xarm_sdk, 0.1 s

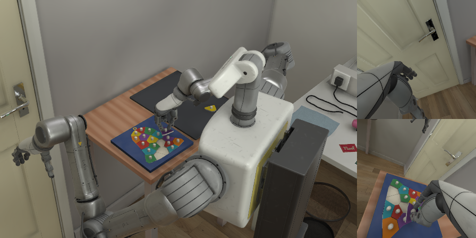R 485 -309 73, 0 -1 -100, 68 73 -1, 1, tips 16 37 134, 17 63 135, 7 47 77, -11 43 68. L 635 226 224, 0 0 -100, -100 0 0, 104, tips 9 10 133, 25 -112 135, 6 -113 135, -11 -113 131. Base. Camera -297 971 1341, 38 -68 -63, -86 -51 3
right.set_servo_cartesian([485.5, -309.4, 73.2, -179.7, 0.4, 137.0])
right.set_gripper_position(10)
right.move_thumb(16.4, 37.3, 134.1)
right.move_index(17.1, 62.6, 135.4)
right.move_middle(6.9, 46.8, 76.6)
right.move_ring(-10.7, 43.5, 68.3)
left.set_servo_cartesian([634.9, 225.6, 224.4, 179.8, 0.1, -90.0])
left.set_gripper_position(850)
left.move_thumb(8.8, 9.9, 133.1)
left.move_index(24.9, -112.5, 134.8)
left.move_middle(6.5, -112.5, 135.3)
left.move_ring(-11.4, -113.1, 131.3)
base.move(0.0, 0.0, 0.0)

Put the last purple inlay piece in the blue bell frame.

right.set_servo_cartesian([466.9, -253.7, 70.6, -180.0, 0.0, 144.2])
right.set_gripper_position(0)
right.move_thumb(16.3, 39.4, 133.4)
right.move_index(17.2, 61.3, 135.0)
right.move_middle(6.8, 47.0, 76.7)
right.move_ring(-10.7, 43.5, 68.7)
left.set_servo_cartesian([634.8, 225.5, 224.5, 179.9, 0.0, -90.0])
